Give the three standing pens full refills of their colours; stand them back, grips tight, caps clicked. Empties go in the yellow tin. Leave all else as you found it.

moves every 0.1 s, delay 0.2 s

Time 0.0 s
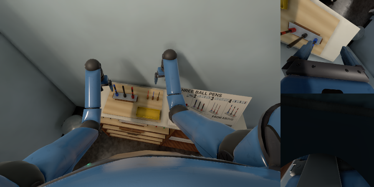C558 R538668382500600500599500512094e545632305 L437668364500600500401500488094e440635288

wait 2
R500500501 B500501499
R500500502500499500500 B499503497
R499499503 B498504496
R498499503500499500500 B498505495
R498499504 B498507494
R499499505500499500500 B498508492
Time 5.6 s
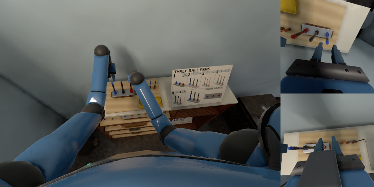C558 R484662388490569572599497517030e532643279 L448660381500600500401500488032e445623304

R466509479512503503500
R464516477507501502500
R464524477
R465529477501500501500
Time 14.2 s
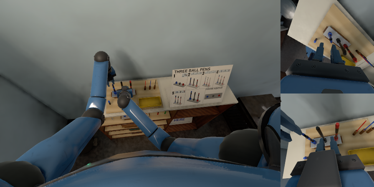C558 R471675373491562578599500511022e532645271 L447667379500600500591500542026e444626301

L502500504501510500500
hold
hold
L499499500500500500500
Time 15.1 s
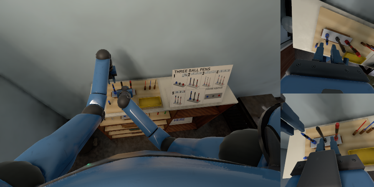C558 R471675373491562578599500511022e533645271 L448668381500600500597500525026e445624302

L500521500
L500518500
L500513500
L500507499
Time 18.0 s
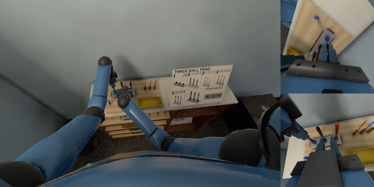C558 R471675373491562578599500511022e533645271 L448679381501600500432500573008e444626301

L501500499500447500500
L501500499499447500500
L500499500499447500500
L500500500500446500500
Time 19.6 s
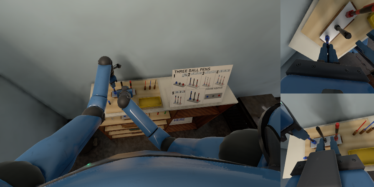C558 R471675373491562578599500511022e533645271 L448679381500600500576500435008e445625301

hold
hold
L500499500500500500500
hold
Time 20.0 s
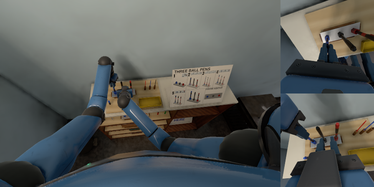C558 R471675373491562578599500511022e533645271 L448679381500600500595500468018e445626301

L500500500500504500500
L500500500500523500500
L501500500500543500500
L501499500500552500500
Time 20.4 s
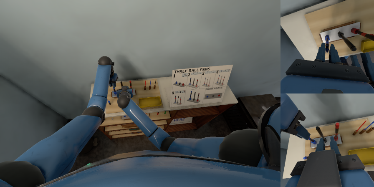C558 R471675373491562578599500511022e533645271 L448679381500600500592500461017e445625301

L500499500500553500500
L500500500500553500500
L500500500500554500500
L500500500500554500500
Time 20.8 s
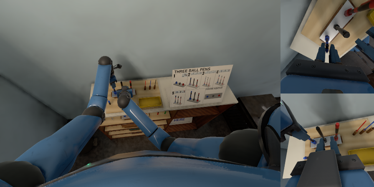C558 R471675373491562578599500511022e533645271 L448679381500600500539500408017e445625301

L500500499500553500500
L500500499500553500500
L500499500500554499500
L500499500500554499500
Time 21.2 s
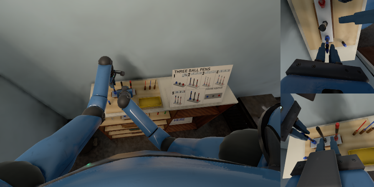C558 R471675373491562578599500511022e533645271 L448679381500600500460500408017e445626301

L500500500500554500500
L500500500500554500500
L500499500500553500500
L500500499500553500500
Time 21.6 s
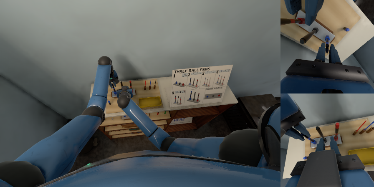C558 R471675373491562578599500511022e533645271 L448679381501600500406500467017e445625301

L500500499501554500500
L500500500501554500500
L500499500500553500500
L500499500500553500500
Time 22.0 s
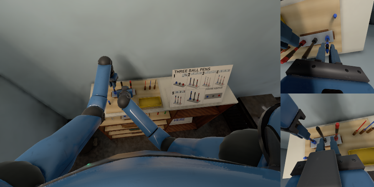C558 R471675373491562578599500511022e533645271 L448679381501600500411501546017e444626301

L500500500500554500500
L500500500500554500500
L500499500501554500500
L500500499501553500500
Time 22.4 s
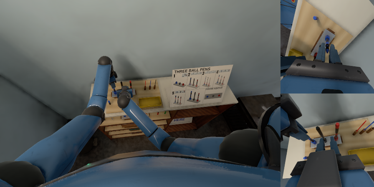C558 R471675373491562578599500511022e533645271 L448679381501600500472501596017e444625301

L500500499500553500500
L500499500500553500500
L500499500500554500500
L500500500501554500500
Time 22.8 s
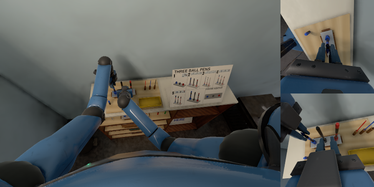C558 R471674373491562578599500511022e533645271 L448679381500600500551500586017e444625301

L500500500501550500500
L500500499500531500500
hold
hold
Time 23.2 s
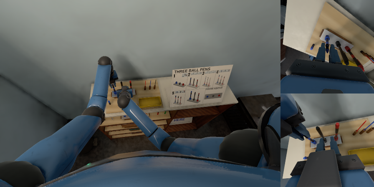C558 R471675373491562578599500511022e533645271 L448679381500600500596500529017e444625301

L500500500500500500483
hold
hold
L500499500
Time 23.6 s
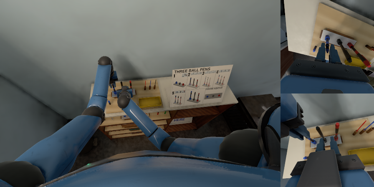C558 R471675373491562578599500511022e533645271 L448679381500600500597500525017e444625301

hold
hold
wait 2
L500500500500477500500
L500500500500455500500
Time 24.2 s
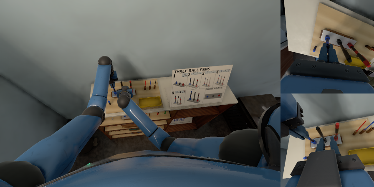C558 R471675373491562578599500511022e533645271 L448679381500600500597500525008e445625301

L500499500500447500500
L500499500500447500500
L500500500500447500500
L500500500500447500500
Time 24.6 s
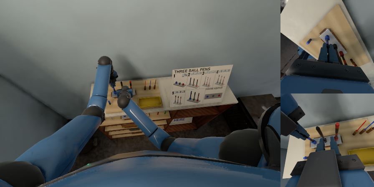C558 R471675373491562578599500511022e533645271 L448679381501600500554500584008e444625301

L500500499500446500500
L500499499499446500500
L500499500499446500500
L500499500500446500500
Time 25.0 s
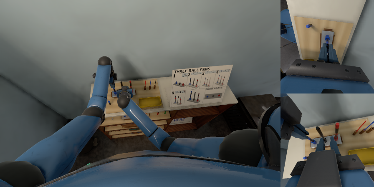C558 R471675373491562578599500511022e533645271 L448679381501600500476500597008e444626301

L500500500500447500500
L500500499499447500500
L500499499499446500500
L500499500499446500500
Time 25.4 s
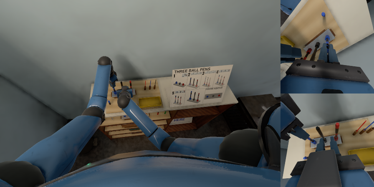C558 R471675373491562578599500511022e533645271 L448679381501600500413500550008e444625301

L500500500499447500500
L500500499500447500500
L500500499500447500500
L500499499500447500500
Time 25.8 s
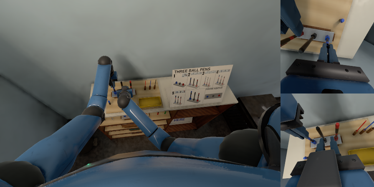C558 R471675373491562578599500511022e533645271 L448679381500600500404500471008e444625301

L500499500499446500500
L501499500499446500500
L501499500500446500500
L500500499500446500500
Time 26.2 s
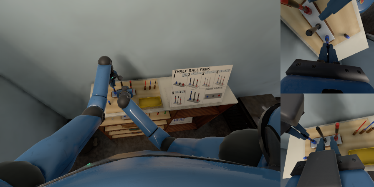C558 R471675373491562578599500511022e533645271 L448678381500600500455500410008e445625301

L500500499500447500500
L500499500500447500500
L500499500500446500500
L500500500500446500500
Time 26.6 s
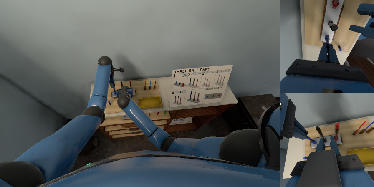C558 R471675373491562578599500511022e533645271 L448678381500600500534500406008e445625301

L501500500500446500500
L501499500500450500510
L500499500500469500509
hold
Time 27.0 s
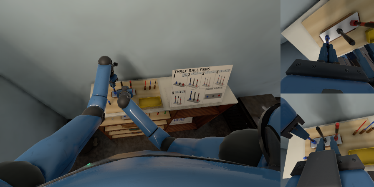C558 R471675373491562578599500511022e533645271 L448678381500600500591500459008e445625301

hold
hold
hold
L500500499500503500500
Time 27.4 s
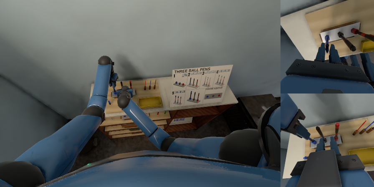C558 R471675373491562578599500511022e533645271 L448678381500600500595500467017e445625301

L500500499500521500500
L500500500500541500500
L500499500500550500500
L500499500500551500500
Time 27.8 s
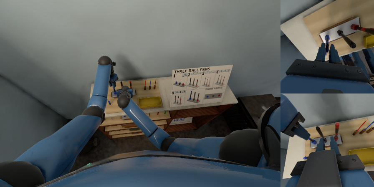C558 R471675373491562578599500511022e533645271 L448678381500600500580500440017e445625301

L500500500500551499500
L500500500500552499500
L500500499501552500500
L501500499501551500500
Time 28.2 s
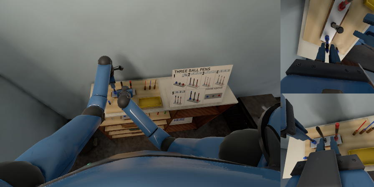C558 R471675373491562578599500511022e533645271 L448678381501600500514500401017e444625301

L501499500500551500500
L500499500500548500500
L500500500500530500500
hold
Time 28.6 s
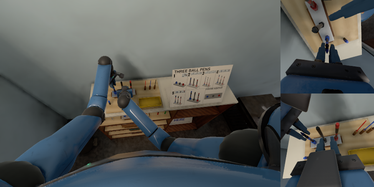C558 R471674373491562578599500511022e533645271 L448678381500600500442500418017e445625301

hold
L500499500500500500483
hold
hold
L500500499
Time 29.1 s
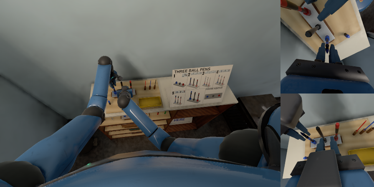C558 R471675373491562578599500511022e533645271 L448678381501600500435500424017e445625301

hold
hold
L500500500500496500500
L500500500500478500500
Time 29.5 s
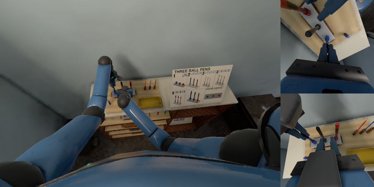C558 R471675373491562578599500511022e533645271 L448678381500600500435500424009e445625301

L500500500500459500500
L500500500500451500500
L500499500500449500500
L500499500500449500500
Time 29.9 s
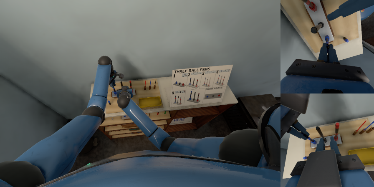C558 R471675373491562578599500511022e533645271 L448678381500600500471500404008e444625301

L500499500500449500500
L500499500500448500500
L500499500500449500500
L500499499500449500500
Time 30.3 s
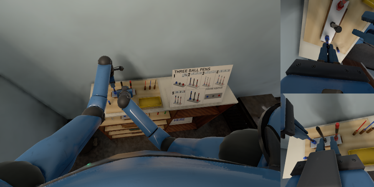C558 R471675373491562578599500511022e533645271 L448678381500600500547500412008e445625301

L500499499500452500500
L500497500500470500500
L500493500
L500488500
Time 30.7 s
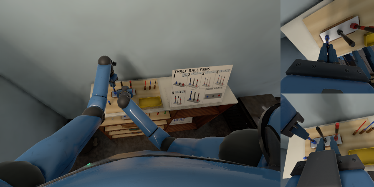C558 R471674373491562578599500511022e533645271 L448678381500600500593500464008e445626301

L500484499499500500500
L500478500
L500475500
L500478500
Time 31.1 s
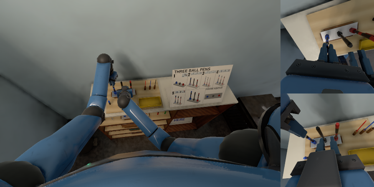C558 R471675373491562578599500511022e533645271 L448672381500600500595500468008e445625302

L500484499
L500491499
hold
hold
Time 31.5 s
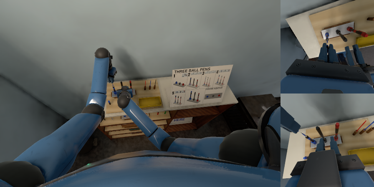C558 R471675373491562578599500511022e533645271 L448664381500600500595500468008e445623303

hold
L489500499500498500500
L476500497500496500500
L465500495500494500500
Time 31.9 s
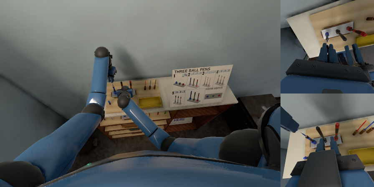C558 R471675373491562578599500511022e532645271 L446663381500600500595500469008e444624303

R498500499 L457500495500493500500
R489500499 L452500494500493500500
R477501500 L452500494500492500500
R467501500 L456500495500493500500
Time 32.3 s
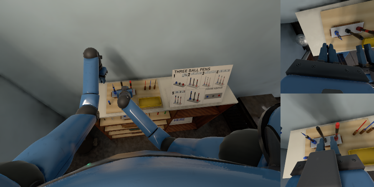C558 R469675373491562578599500512022e531645271 L428663379501600500598499478008e436625302

R461501500 L462500496500494501500
R464501502 L472499496500495501500
R471501504 L481499497500497500500
R481501507 L491499499
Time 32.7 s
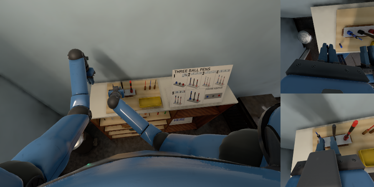C558 R454675374491562578599500511022e521641277 L412664377501600500599499488008e429624301

R489501511
R495501514
R498501515
R499501515
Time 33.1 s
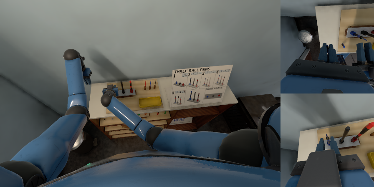C558 R448676378491562578599500511022e515637282 L409663376501600500599499489008e427624301

R498501513
R498500507
hold
hold
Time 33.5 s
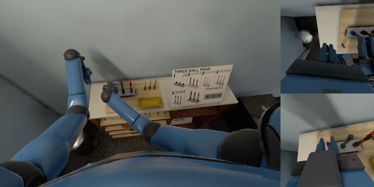C558 R447677384491562578599500511022e513634285 L409663376501600500599499489008e428624301

R501499499500500500478
hold
hold
hold
R500500500
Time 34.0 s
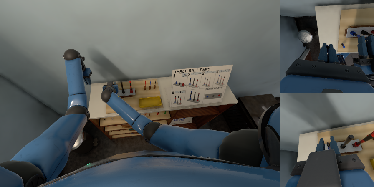C558 R447677384491562578599500511022e513635285 L409663376501600500599499489008e427624301

hold
hold
hold
hold
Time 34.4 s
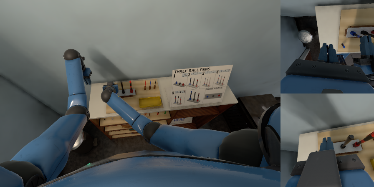C558 R447677384491562578599500511003e513635285 L409663376501600500599499489008e427624301

hold
R500488500
R500475500
R500466500
R500462500
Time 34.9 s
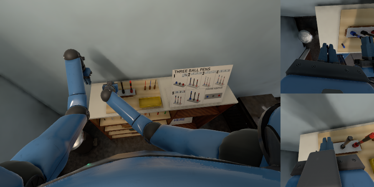C558 R447671384491562578599500512003e513635285 L409663376501600500599499489008e427624301

R500460500
R500460499
R501462496499499499500
R501467489497497497500
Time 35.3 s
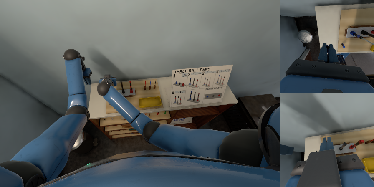C558 R447654383491562578599500512003e512634286 L409663376501600500599499489008e427624301

R503482477493491492500
R507498467488485487500
R516513471485481484500
R525523480485480483500
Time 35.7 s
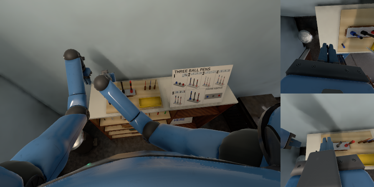C558 R449646374488571570596491525003e512634285 L409663376501600500599499489008e428624301

R532529488485481483500
R536533492484481483500
R537533495484481484500 L500500500
R537533494485481484500
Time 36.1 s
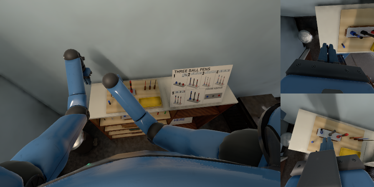C558 R462657368491587548580477556003e518637286 L409663376501600500599499489008e427624301

R538532494485481483500
R538531494485481483500
R537531494485481483500
R538531494485481483500
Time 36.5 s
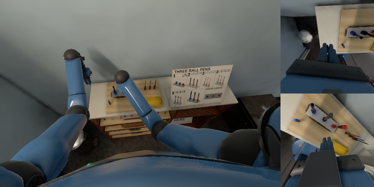C558 R478672365503597526554477581003e523637289 L409663376501600500599499489008e427624301

R539529495485481484500
R538528496485481484500
R534526496487483485500
R530522496489485487500
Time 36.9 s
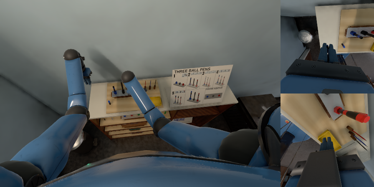C558 R495685363522597506523489597003e525636292 L409663376501600500599499489008e427624301

R523516497492489490500
R515510499495493494500
R507505499497496497500
R502501499
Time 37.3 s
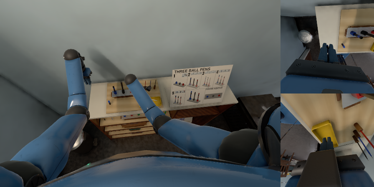C558 R506693362536593499505500600003e525635294 L409663376501600500599499489008e427624301

hold
hold
R501508500501500500500
R502516501
R502517501501500500500
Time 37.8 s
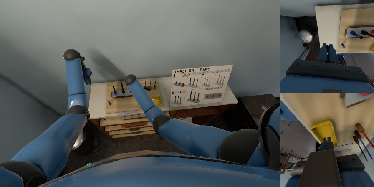C558 R506694362537593498503500600003e525635294 L409663376501600500599499489008e427624301

R500514500501500500517
R500508500
R500502500
hold
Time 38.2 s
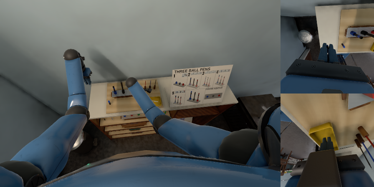C558 R507701362538593499503499600003e525635294 L409663376501600500599499489008e427624301

hold
hold
hold
R500488500
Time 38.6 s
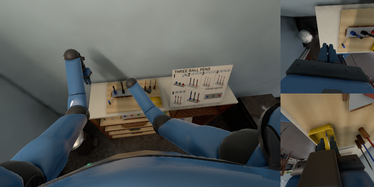C558 R507701362538593499503499600020e525635294 L409663376501600500599499489008e427624301

R500476500500501501500
R502472503502503503500
R505475505506507506500
R505483507510513511500
